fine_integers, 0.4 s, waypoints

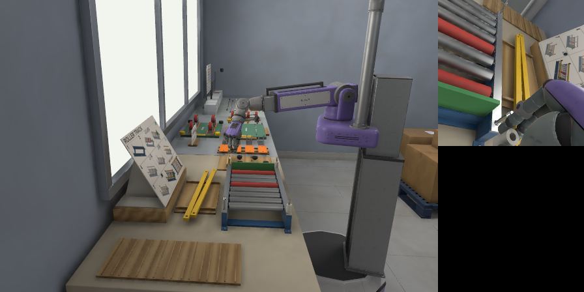R 531 304 137, 0 -2 -100, 20 98 -2, 9, tips 15 36 121, 24 60 122, 6 59 123, -8 28 66, -16 31 57. Base. Camera 132 1820 633, 29 -91 -29, -95 -31 1
53098,30385,13725,3170,31240,-294,874,1523,3574,12145,2400,5955,12217,592,5941,12261,-775,2810,6601,-1633,3063,5730,0,0,0

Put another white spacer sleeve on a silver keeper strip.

54123,35528,15188,5056,30968,-173,0,1616,4563,11759,2270,5339,12046,636,5356,12075,-783,2809,6393,-1570,3084,5772,-7,19,0
